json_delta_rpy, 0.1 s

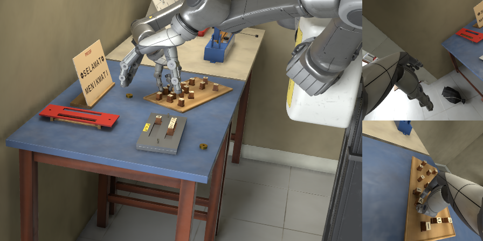R 573 -377 32, 0 0 -100, -73 -68 0, 11, tips 15 32 134, 16 70 136, 7 47 80, -11 43 71. L 445 400 333, 0 0 -100, -100 0 0, 104, tips 9 10 133, 25 -112 135, 6 -113 135, -11 -113 131. Base. Camera 152 1683 815, 15 -90 -40, -97 -21 9

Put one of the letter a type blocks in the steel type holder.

{"right": {"grip": 0.05, "thumb": {"thumb_x": 0.4, "thumb_y": 2.1, "thumb_z": 0.5}, "index": {"index_x": 0.6, "index_y": -3.3, "index_z": 0.0}}}
